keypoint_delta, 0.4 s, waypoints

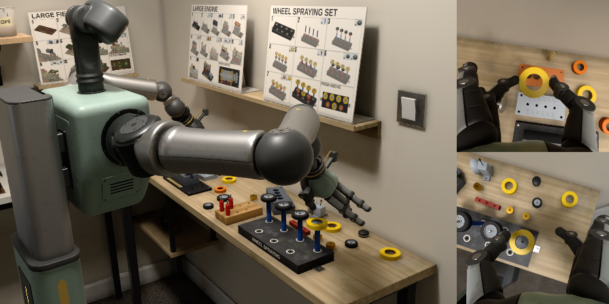R 231 572 1254, 32 87 38, 79 -1 -62, 77, tips 0 -48 145, 23 99 132, 0 46 147, -23 100 131. L -108 618 2006, 49 80 35, 57 1 -82, 50, tips 0 37 145, 23 -92 138, 0 -31 147, -23 -91 139. Base. Camera 718, -2 31 95, 100 5 0

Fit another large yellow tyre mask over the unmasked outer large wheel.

R593529513537500497506499454t500500500i500502498m500500500r500503497 L536484389495500488526501473t500496500i500500500m500505499r500495496 B500500500
